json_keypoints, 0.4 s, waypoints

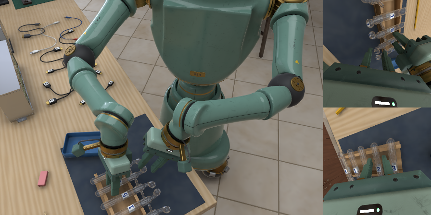R 665 -178 837, 35 -4 -93, -74 -63 -25, 28. L 605 -92 873, 22 -47 -85, 17 -84 51, 28. Camera 957 12 1527, -65 -12 -75, -19 98 0
{"right": {"points": [622.8, -173.2, 949.3, 683.1, -162.8, 843.3, 647.6, -192.8, 831.0]}, "left": {"points": [579.6, -34.9, 975.9, 609.5, -111.9, 885.5, 601.4, -71.3, 861.1]}}

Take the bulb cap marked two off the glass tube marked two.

{"right": {"points": [623.2, -173.3, 947.4, 683.6, -162.9, 841.5, 648.2, -192.9, 829.3]}, "left": {"points": [579.5, -35.4, 974.7, 609.6, -112.3, 884.4, 601.5, -71.8, 860.0]}}
